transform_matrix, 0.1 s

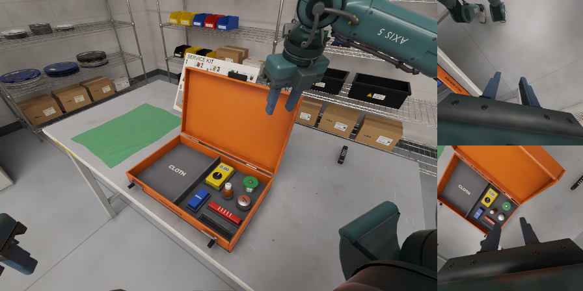R 413 -346 332, 21 -5 -98, -17 -99 1, 41. L 363 218 195, 1 -1 -100, 26 96 0, 40. Base. Head -26 40. Camera 106 -37 561, 69 -34 -64, -44 -90 0
right matrix: 0.963 -0.166 0.212 0.413 -0.160 -0.986 -0.045 -0.346 0.216 0.010 -0.976 0.332; gripper: 0.041
left matrix: -0.965 0.262 0.011 0.363 0.262 0.965 -0.006 0.218 -0.013 -0.003 -1.000 0.195; gripper: 0.040
base: 0.000 0.000 0.000
head: -0.455 0.699

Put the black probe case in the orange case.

right matrix: 0.936 -0.262 0.235 0.418 -0.250 -0.965 -0.082 -0.409 0.248 0.019 -0.969 0.332
left matrix: -0.965 0.262 0.011 0.363 0.262 0.965 -0.004 0.217 -0.012 -0.001 -1.000 0.195
